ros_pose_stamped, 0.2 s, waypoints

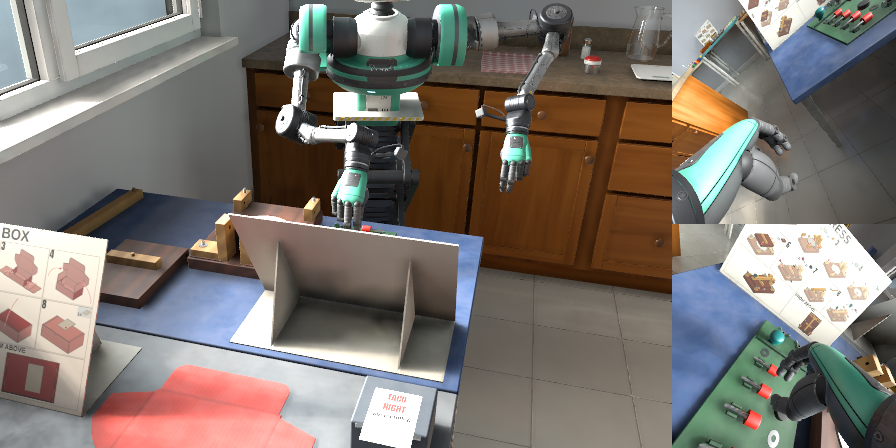R 643 -94 819, 0 1 -100, 96 -29 0, 27, tips 15 26 125, 24 68 125, 6 68 125, -10 40 66, -22 39 60. L 396 330 825, -5 0 -100, -98 21 5, 35, tips 15 -22 124, 24 -71 125, 6 -72 126, -10 -40 66, -21 -39 60. Base. Camera 2006 -161 1542, -89 1 -46, 1 100 0
right_pose: {position: {x: 0.6430, y: -0.0939, z: 0.8188}, orientation: {x: -0.805, y: -0.594, z: -0.002, w: 0.002}}
right_gripper: {position: 0.0268}
right_thumb: {thumb_x: 0.0151, thumb_y: 0.0260, thumb_z: 0.1247}
right_index: {index_x: 0.0238, index_y: 0.0680, index_z: 0.1252}
right_middle: {middle_x: 0.0064, middle_y: 0.0677, middle_z: 0.1254}
right_ring: {ring_x: -0.0097, ring_y: 0.0402, ring_z: 0.0661}
right_little: {little_x: -0.0216, little_y: 0.0393, little_z: 0.0595}
left_pose: {position: {x: 0.3965, y: 0.3303, z: 0.8248}, orientation: {x: 0.628, y: -0.778, z: -0.017, w: 0.018}}
left_gripper: {position: 0.0346}
left_thumb: {thumb_x: 0.0150, thumb_y: -0.0222, thumb_z: 0.1241}
left_index: {index_x: 0.0239, index_y: -0.0715, index_z: 0.1254}
left_middle: {middle_x: 0.0063, middle_y: -0.0722, middle_z: 0.1257}
left_ring: {ring_x: -0.0095, ring_y: -0.0404, ring_z: 0.0655}
left_little: {little_x: -0.0214, little_y: -0.0391, little_z: 0.0597}
base: {forward: 0.0000, left: 0.0000, turn_left: 0.000}

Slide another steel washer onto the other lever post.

right_pose: {position: {x: 0.6424, y: -0.0889, z: 0.7994}, orientation: {x: -0.802, y: -0.597, z: 0.004, w: -0.001}}
right_gripper: {position: 0.0263}
right_thumb: {thumb_x: 0.0147, thumb_y: 0.0259, thumb_z: 0.1244}
right_middle: {middle_x: 0.0064, middle_y: 0.0674, middle_z: 0.1256}
right_ring: {ring_x: -0.0103, ring_y: 0.0401, ring_z: 0.0661}
right_little: {little_x: -0.0214, little_y: 0.0394, little_z: 0.0595}
left_pose: {position: {x: 0.3964, y: 0.3303, z: 0.8248}, orientation: {x: 0.628, y: -0.778, z: -0.017, w: 0.018}}
left_thumb: {thumb_x: 0.0152, thumb_y: -0.0220, thumb_z: 0.1241}
left_ring: {ring_x: -0.0096, ring_y: -0.0402, ring_z: 0.0651}
left_little: {little_x: -0.0212, little_y: -0.0392, little_z: 0.0596}
base: {forward: 0.0002, left: 0.0000, turn_left: 0.000}
